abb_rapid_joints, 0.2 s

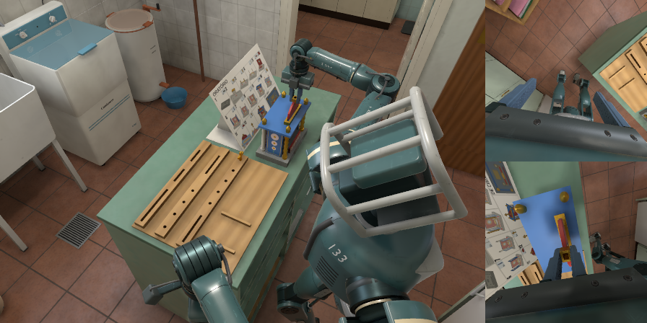R joints 77 133 -75 93 -81 95 -97, 80 -669 262, 0 0 -100, -86 51 0, 16. L joints 132 38 -102 103 -55 97 -116, 391 145 400, 0 0 -100, 0 -100 0, 110. Torso joints 436. Base. Camera 331 391 1108, -3 -66 -75, -100 5 -1
T_ROB_R: MoveAbsJ [76.6,133.1,-74.7,93.2,-80.7,94.9,-97.4], vmax, fine, tool0;
T_ROB_R: g_MoveTo 16.5;
T_ROB_L: MoveAbsJ [132.1,37.6,-102.3,102.6,-54.9,96.9,-116.4], vmax, fine, tool0;
T_ROB_L: g_MoveTo 110.0;
Set_torso [436.0];
Set_base [0.0,0.0,0.0];

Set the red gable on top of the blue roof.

T_ROB_R: MoveAbsJ [76.6,133.0,-74.9,93.2,-80.8,94.8,-97.8], vmax, fine, tool0;
T_ROB_R: g_MoveTo 6.8;
